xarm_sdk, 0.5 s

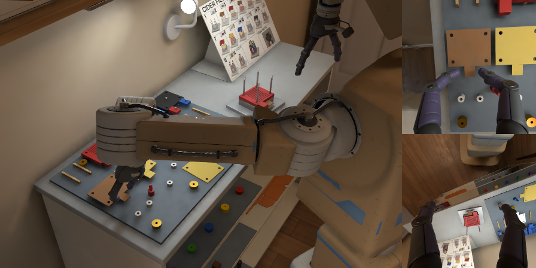R 387 -133 267, 0 0 -100, 0 100 0, 126, tips 0 -74 146, 0 74 147. L 427 469 46, 31 15 -94, 42 -91 -1, 35, tips 0 26 146, 0 -25 147. Base. Camera -365 716 871, 67 -41 -62, -52 -85 0
right.set_servo_cartesian([387.0, -133.2, 267.1, -179.9, -0.1, 180.0])
right.set_gripper_position(850)
right.move_thumb(0.0, -74.4, 146.1)
right.move_index(0.0, 73.6, 146.7)
left.set_servo_cartesian([426.9, 469.2, 46.0, -179.6, -19.9, 24.8])
left.set_gripper_position(235)
left.move_thumb(0.0, 26.1, 146.0)
left.move_index(0.0, -25.3, 146.8)
base.move(0.0, 0.0, 0.0)

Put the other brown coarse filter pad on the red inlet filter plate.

right.set_servo_cartesian([387.0, -133.1, 267.1, -179.9, -0.2, 180.0])
left.set_servo_cartesian([426.8, 468.2, 26.1, -180.1, -20.0, 25.0])
left.set_gripper_position(234)
left.move_thumb(0.0, 26.6, 146.4)
left.move_index(0.0, -25.3, 146.9)
